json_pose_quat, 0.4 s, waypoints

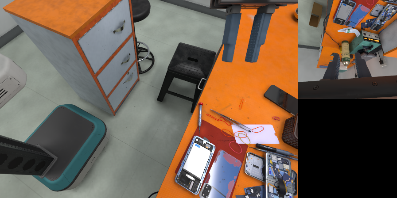R 322 -697 319, -59 -30 -75, 46 -89 0, 30. Camera 78 -651 516, 41 23 -88, 48 -88 -1
{"arm": {"position": [0.322, -0.697, 0.319], "rotation": [0.084, 0.909, 0.220, -0.343], "gripper": 0.030}}

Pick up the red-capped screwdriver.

{"arm": {"position": [0.322, -0.696, 0.215]}}
